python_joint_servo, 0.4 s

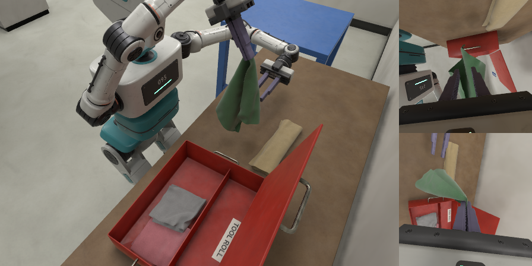R joints 152 -10 -96 50 116 -101 -29, 441 68 447, 58 -5 -81, 81 -1 59, 2. L joints 81 70 -78 86 162 -80 -85, 448 213 186, -8 -97 -24, 100 -8 0, 32. Torso joints 288. Base. Camera 711 -583 904, -36 54 -76, 82 57 1
right.servo_j([2.661, -0.178, -1.683, 0.868, 2.020, -1.764, -0.510])
right.gripper.move(0.002)
left.servo_j([1.406, 1.216, -1.363, 1.498, 2.826, -1.398, -1.481])
left.gripper.move(0.032)
torso.move(0.288)
base.move(0.000, 0.000, 0.000)

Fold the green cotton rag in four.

right.gripper.move(0.005)
base.move(0.000, 0.000, 0.001)
